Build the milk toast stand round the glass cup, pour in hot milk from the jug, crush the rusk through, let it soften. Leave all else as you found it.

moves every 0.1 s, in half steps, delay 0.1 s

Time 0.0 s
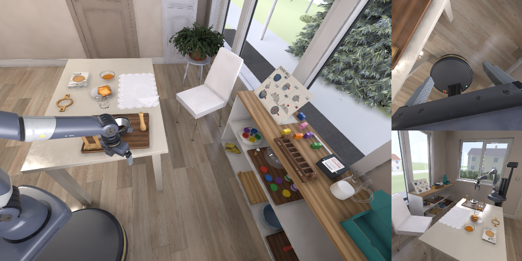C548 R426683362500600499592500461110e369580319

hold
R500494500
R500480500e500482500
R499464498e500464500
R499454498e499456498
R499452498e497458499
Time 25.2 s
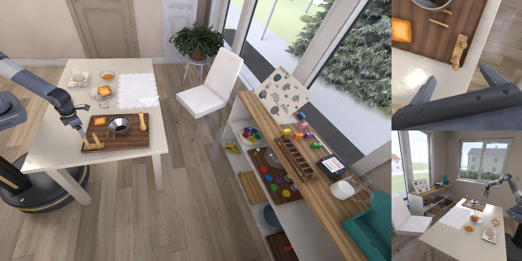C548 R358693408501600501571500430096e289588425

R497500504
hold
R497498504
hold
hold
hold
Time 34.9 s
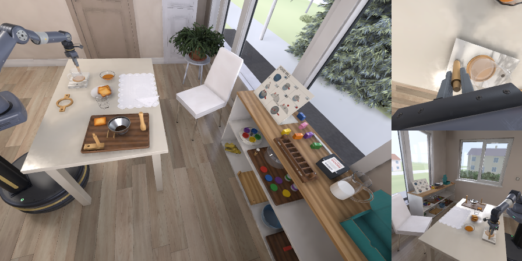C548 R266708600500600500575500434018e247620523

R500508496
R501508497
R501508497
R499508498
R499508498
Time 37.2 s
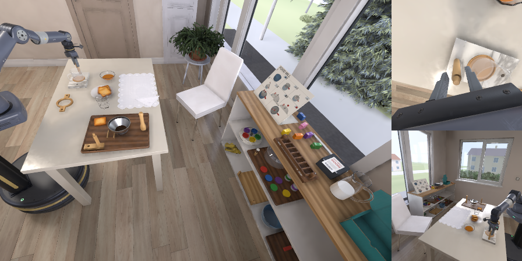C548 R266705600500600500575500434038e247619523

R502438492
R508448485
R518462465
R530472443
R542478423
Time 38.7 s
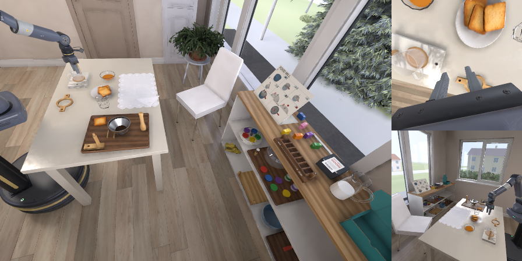C548 R297689545500600500576500435038e258582489

R553498404
R553498404
R553498404499500498500
R551500404
R551502404
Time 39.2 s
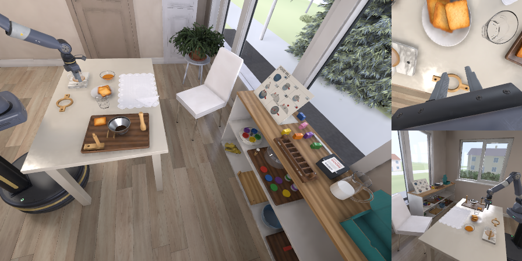C548 R312689518500600500576500435038e263577476

R553500404
R553500404
R551502404
R551502404
R550502407
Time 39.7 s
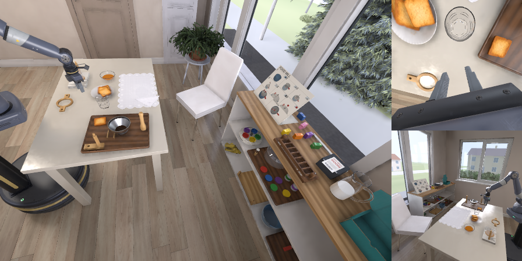C548 R326690492500600500576500435038e269575464

R553502404
R553502404
R551502404499498498500
R549502405
R551502404
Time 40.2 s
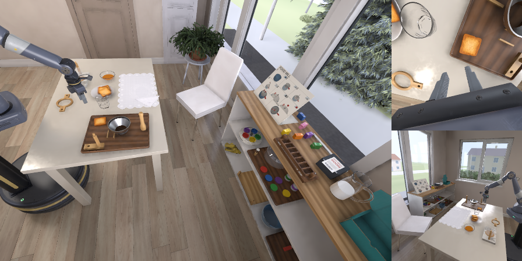C548 R341690466500600500577500436038e276578453

R552502406
R553504404
R552504406
R551504404
R551504404
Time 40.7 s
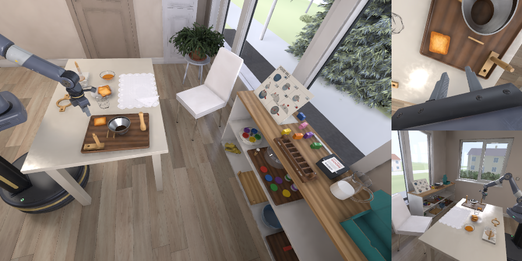C548 R355691440500600501577500436038e285583441

R551504404
R549504410
R544502417
R536502433
R526502452
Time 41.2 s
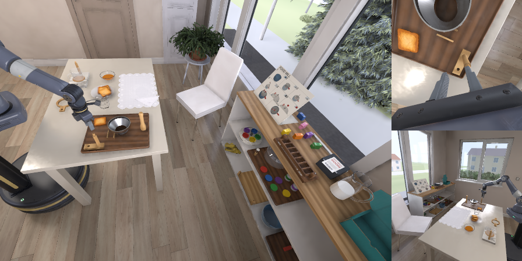C548 R369692415500600501577500436038e294593429

R514500475
hold
hold
hold
hold
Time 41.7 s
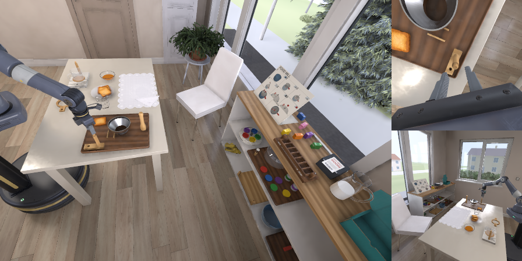C548 R372693410500600500577500436038e297597426

hold
R497500504
hold
hold
hold
R499516503500498500500
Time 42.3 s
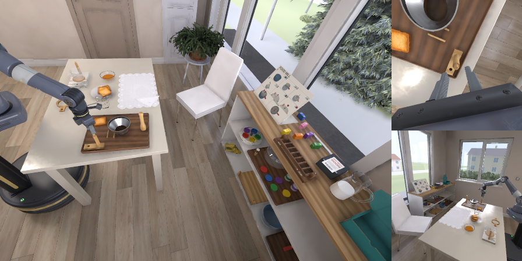C548 R372693411500600500577500436038e297597426

R500536504
R499544503
R498544501
R498544501
R496544502
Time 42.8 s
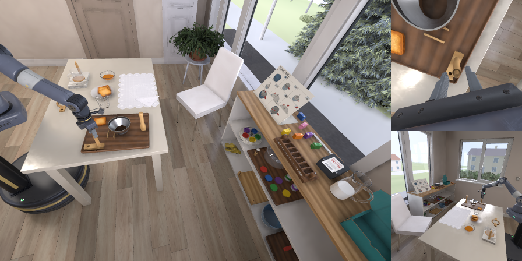C548 R372703411500600500577500437038e300601426

R498538501
R498532501
R500518500
hold
hold
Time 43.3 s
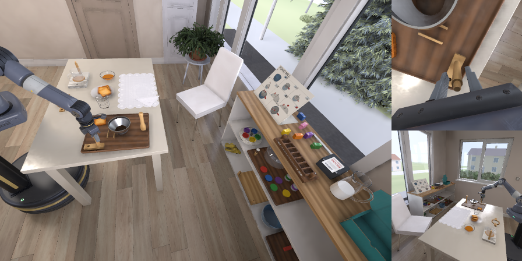C548 R372712411500600500577500437038e303606425

hold
R498498501500500500471
hold
hold
hold
hold
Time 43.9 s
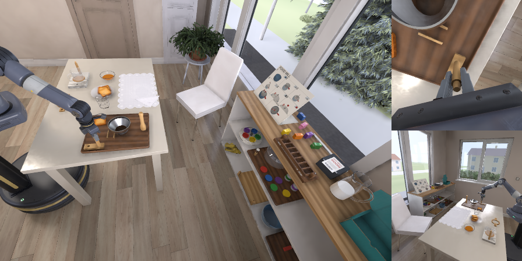C548 R372712411500600500577500437018e303606425

hold
R497490499
R497476499
R498464501
R498458501
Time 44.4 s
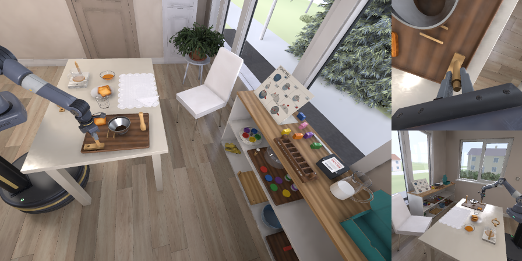C548 R372709411500600500577500437018e302605425

R493458508
R485460522
R472462545
R456466567
R448470580
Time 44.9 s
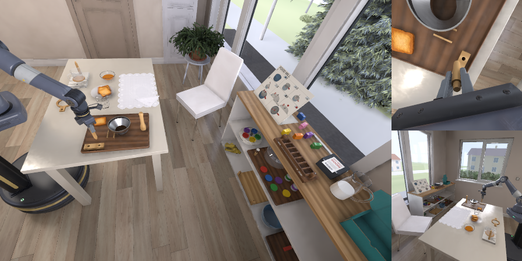C548 R367698418501600500577500437018e297597429

R443476588
R440482591501502502500
R442484590
R442486590
R440488591
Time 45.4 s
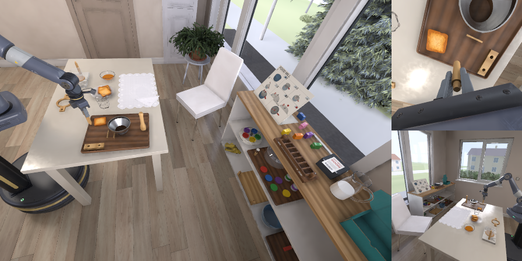C548 R352693443500600500577500436018e286584441

R440490591
R440490591
R441490593
R443492592
R442494590
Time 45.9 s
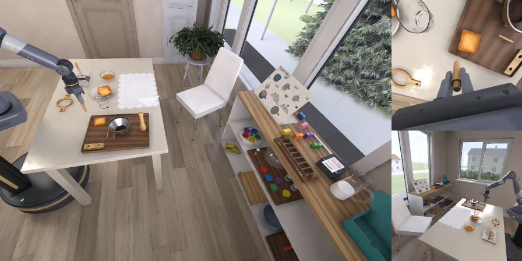C548 R335690468500600500577500436018e275576452

R441496589
R440496591
R441496593
R442498590501502502500
R442498590
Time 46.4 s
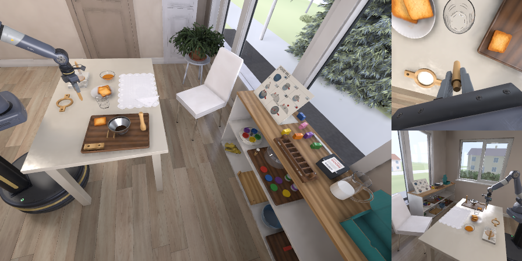C548 R318689496500600499576499435018e265573464

R440498591
R440500591
R442502590
R444502589
R442502590
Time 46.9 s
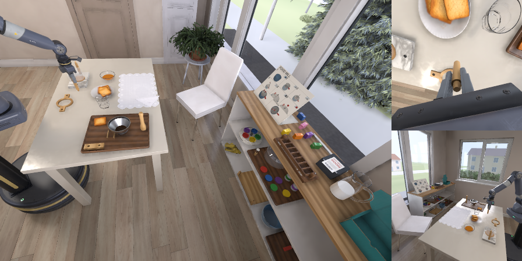C548 R303690519500600499576499435018e260574473

R442504590
R442506590
R442508590
R442510590
R445514587501502502500
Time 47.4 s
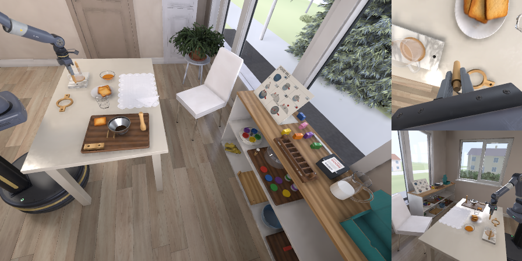C548 R286692547500600499576499435018e253581490

R450518577
R461522558
R474526537
R491532516
R497528504
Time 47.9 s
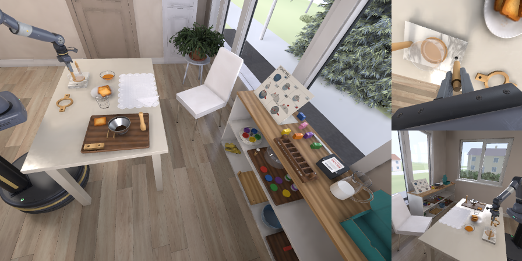C548 R276699561500600499576500434018e251588500

hold
hold
hold
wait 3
R502498495
hold
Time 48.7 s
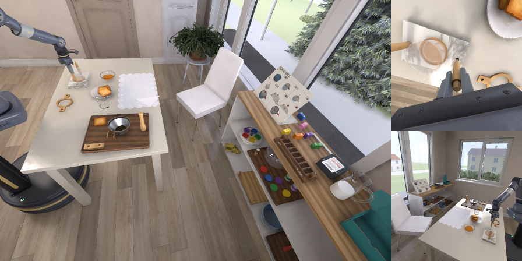C548 R276701561500600500576500434018e251589501

R500498496
hold
hold
R501512497
R499526498
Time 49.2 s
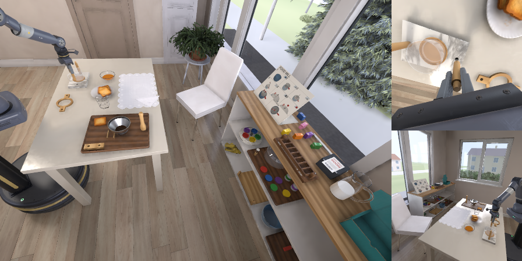C548 R277702561500600500576500435018e251589501

R499530498
R498524496
R500512496
hold
hold
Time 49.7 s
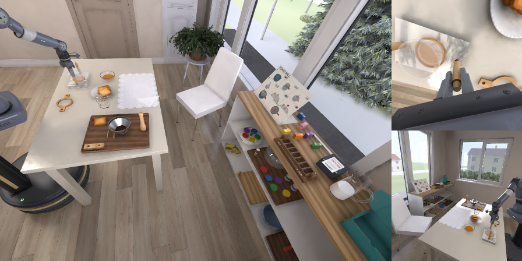C548 R276707561500600500576500435018e252592503

hold
R500498500
R500500500
R499504498
R501506497
R501508497
R501508497
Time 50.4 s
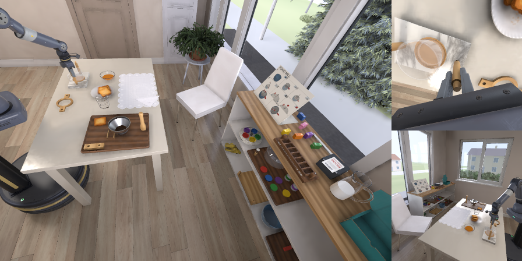C548 R277709561500600500576500435018e253593504

R499508498
R499508498
R499508498
R501508497
R501508497
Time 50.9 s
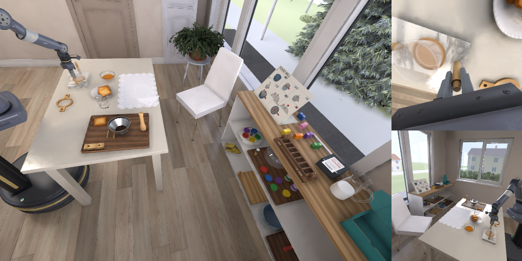C548 R276711561500600500576500435018e253594505

R501508497
hold
R499498498
hold
hold
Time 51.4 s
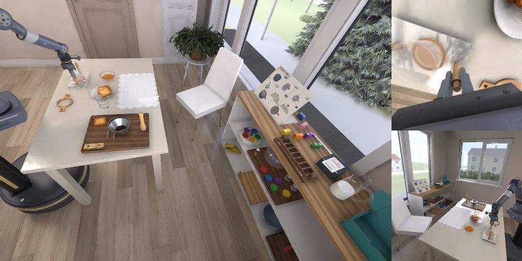C548 R276712561500600500576500435018e253594505

hold
R501498497
hold
R501498497500500500514
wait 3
R499492498
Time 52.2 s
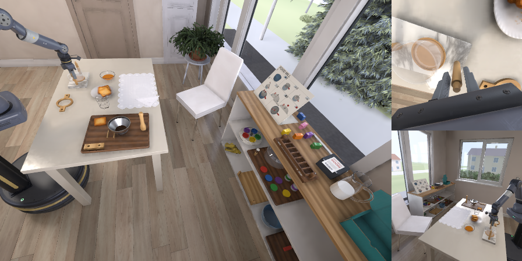C548 R277712561500600499576500435032e253594505

R499474498
R501456497
R501444497
R500438496
R501442493
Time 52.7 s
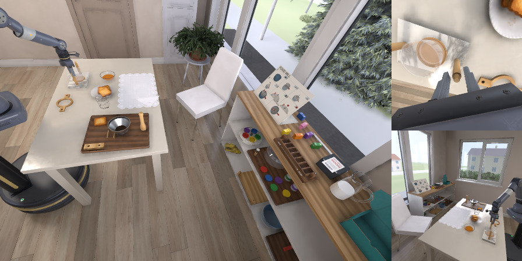C548 R277702561500600500576500435032e251588500

R502452483
R505470463
R506490440
R511506419
R513516407
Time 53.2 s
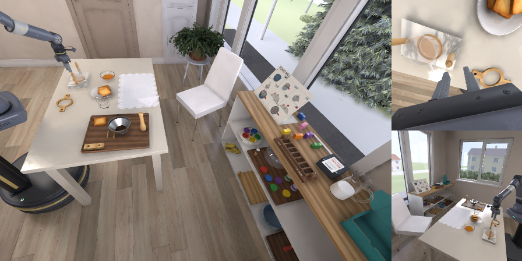C548 R278694551500600500576500435032e250581491

R514524399
R514530399
R515534401499500498500
R513538402
R511540403
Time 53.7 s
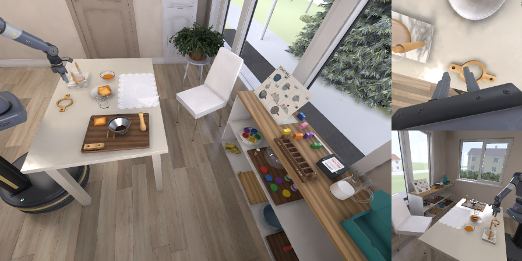C548 R281701527500600500576500435032e253576483

R512542405
R512542412
R510540426
R507536446
R504528466
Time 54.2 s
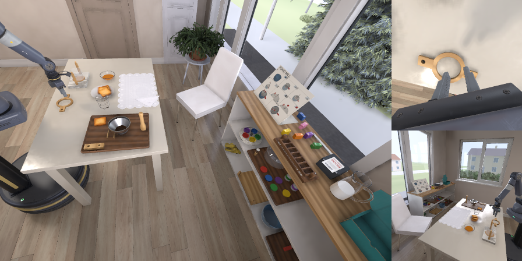C548 R285713503500600500576500435032e261577478

R503512485
R500502496
hold
hold
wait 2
R500500500502500499500
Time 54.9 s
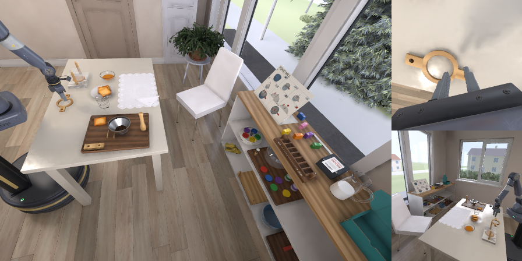C548 R285717499500600499576500435032e264579478

hold
hold
R498514501500500500497
R496530502500500500497
R496536502
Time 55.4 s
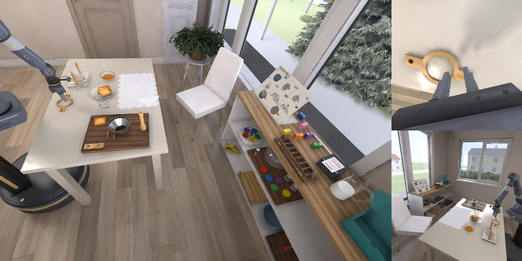C548 R285719499500600500576500435029e265580479

R496538502
R497538499
R499536498
R499534498
R500528500
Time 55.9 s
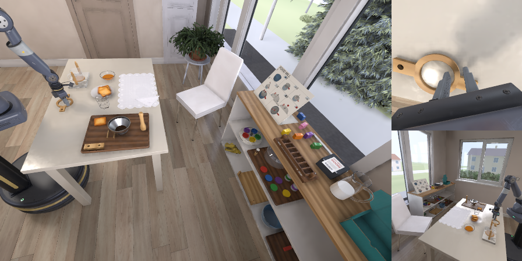C548 R284730499500600500576500435029e272589487

R500516500
hold
hold
hold
R501498497500500500478
hold
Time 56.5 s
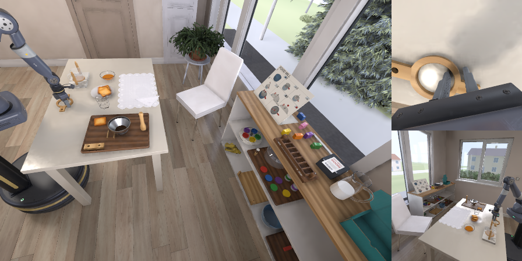C548 R284733500500600500576500435029e273591488

hold
hold
hold
hold
R500490500
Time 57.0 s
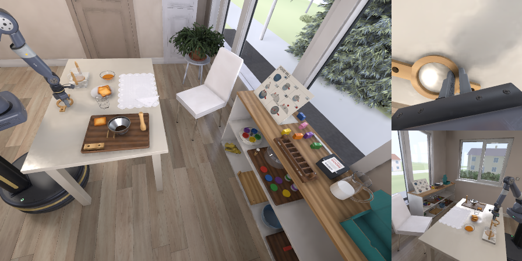C548 R285732499500600500576500435012e273591488

R500472500
R499456498
R497448499
R498438505
R500424516
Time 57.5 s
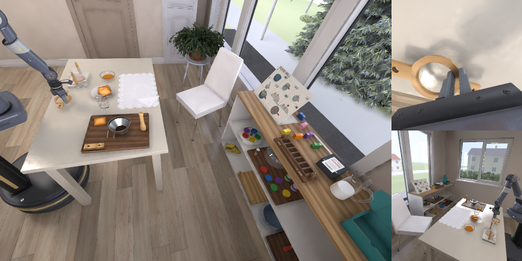C548 R285721500500600500576500435012e266582482

R500418530
R501420545
R503426560
R501434574
R502446583501502502500
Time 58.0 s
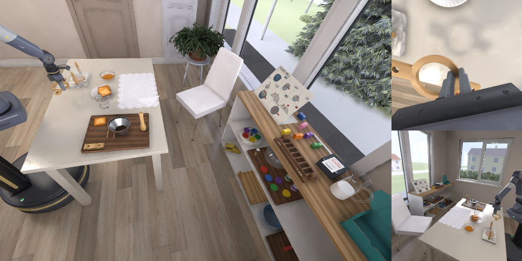C548 R285700514501600500576499435012e253573475

R503456589
R503464594
R503472598
R502480601
R501486599
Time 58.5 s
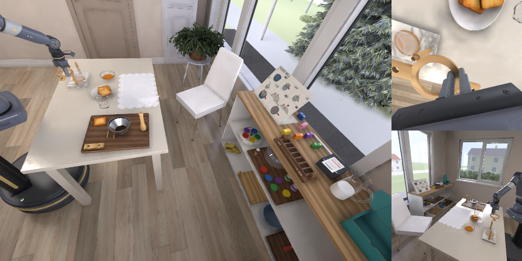C548 R285691538500600499575500434012e252576482

R502492601
R502500601
R502508597
R503516585
R503524569
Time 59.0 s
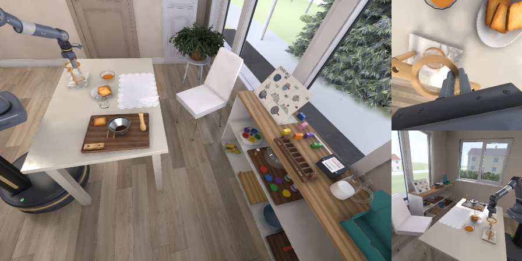C548 R286691568500600499575499434012e254591502

R500528543
R500520521
R500508504
hold
hold
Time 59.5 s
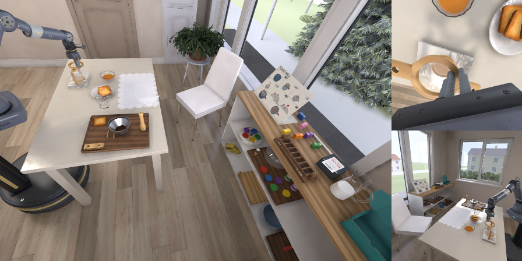C548 R286696574500600500575500434012e255597507

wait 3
R501496497
hold
R500496496
hold
R501498497
R499498498
R488500495
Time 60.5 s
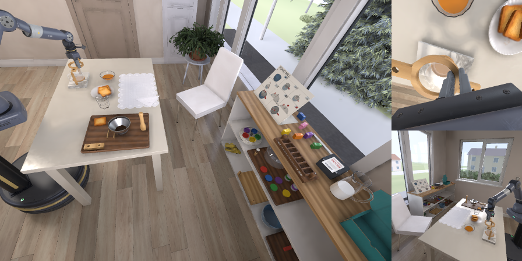C548 R286696574500600500575500434012e255597506

R476504493500498500500
R473504492
R474504494499498498500
R484500495
hold
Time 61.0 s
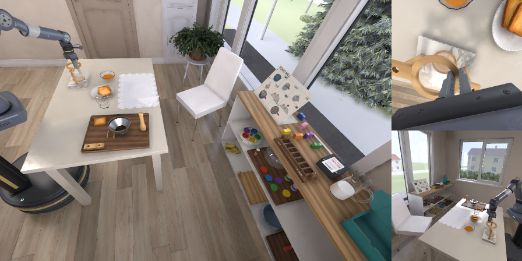C548 R281697573501600499576499435012e253595506

R501498497
hold
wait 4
R499500498
R499504498
R500508496
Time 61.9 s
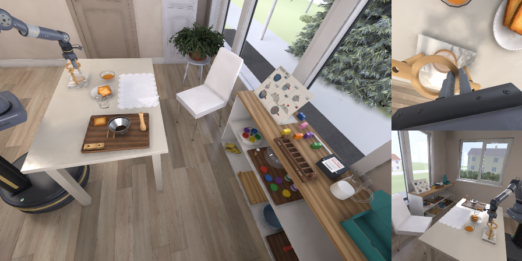C548 R280698573501600499576499435012e252595507

R500510496
R501510497
R499508498
R499508498
R501510497
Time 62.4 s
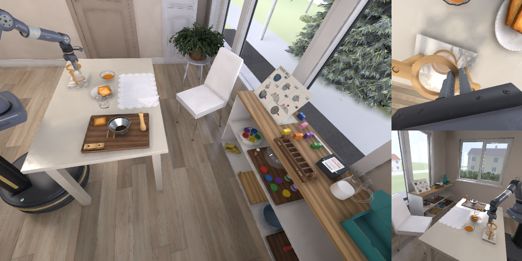C548 R280701573501600499576499435012e253596507

R501508497
hold
hold
R500500496500500500516
hold
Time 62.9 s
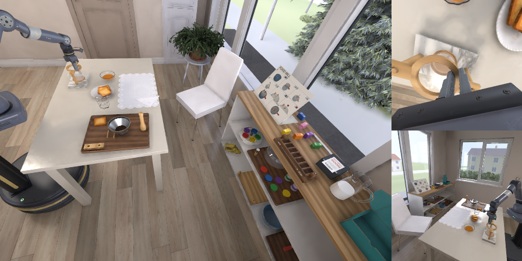C548 R280702573501600499576499435017e253597508

hold
hold
R499486498
R499466498
R502454495
